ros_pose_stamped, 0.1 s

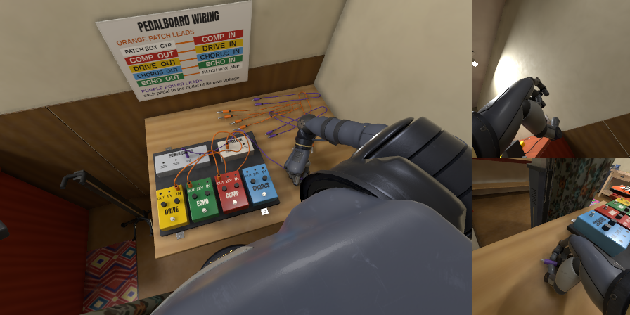R 214 -430 -5, -43 -10 -90, -23 97 0, 0, tips 18 35 105, 19 57 107, 6 43 72, -9 40 63, -21 39 57. L 522 285 437, 86 0 -51, -51 0 -86, 33, tips 16 -14 110, 15 -80 110, 6 -43 74, -10 -40 66, -21 -39 60. Base. Head -35 60. Camera 104 -38 740, 40 -28 -87, -58 -82 0
right_pose: {position: {x: 0.2138, y: -0.4302, z: -0.0045}, orientation: {x: 0.111, y: -0.968, z: 0.023, w: 0.224}}
right_gripper: {position: 0.0000}
right_thumb: {thumb_x: 0.0180, thumb_y: 0.0351, thumb_z: 0.1053}
right_index: {index_x: 0.0191, index_y: 0.0567, index_z: 0.1072}
right_middle: {middle_x: 0.0060, middle_y: 0.0433, middle_z: 0.0717}
right_ring: {ring_x: -0.0094, ring_y: 0.0398, ring_z: 0.0633}
right_little: {little_x: -0.0209, little_y: 0.0392, little_z: 0.0570}
left_pose: {position: {x: 0.5220, y: 0.2852, z: 0.4370}, orientation: {x: -0.614, y: 0.614, z: -0.352, w: 0.351}}
left_gripper: {position: 0.0331}
left_thumb: {thumb_x: 0.0157, thumb_y: -0.0138, thumb_z: 0.1096}
left_index: {index_x: 0.0153, index_y: -0.0805, index_z: 0.1100}
left_middle: {middle_x: 0.0064, middle_y: -0.0433, middle_z: 0.0738}
left_ring: {ring_x: -0.0098, ring_y: -0.0399, ring_z: 0.0657}
left_little: {little_x: -0.0215, little_y: -0.0388, little_z: 0.0596}
base: {forward: 0.0000, left: 0.0000, turn_left: 0.000}
head: {pan: -0.615, tilt: 1.055}

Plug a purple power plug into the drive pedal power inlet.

right_pose: {position: {x: 0.2136, y: -0.4301, z: -0.0050}, orientation: {x: 0.111, y: -0.968, z: 0.024, w: 0.224}}
right_thumb: {thumb_x: 0.0180, thumb_y: 0.0386, thumb_z: 0.1044}
right_index: {index_x: 0.0190, index_y: 0.0528, index_z: 0.1063}
right_middle: {middle_x: 0.0060, middle_y: 0.0433, middle_z: 0.0687}
right_ring: {ring_x: -0.0094, ring_y: 0.0398, ring_z: 0.0603}
right_little: {little_x: -0.0199, little_y: 0.0392, little_z: 0.0550}
left_pose: {position: {x: 0.5219, y: 0.2853, z: 0.4371}, orientation: {x: -0.613, y: 0.614, z: -0.352, w: 0.351}}
left_gripper: {position: 0.0330}
left_thumb: {thumb_x: 0.0157, thumb_y: -0.0138, thumb_z: 0.1097}
left_index: {index_x: 0.0152, index_y: -0.0806, index_z: 0.1100}
left_middle: {middle_x: 0.0064, middle_y: -0.0433, middle_z: 0.0740}
left_ring: {ring_x: -0.0098, ring_y: -0.0400, ring_z: 0.0650}
left_little: {little_x: -0.0214, little_y: -0.0387, little_z: 0.0598}
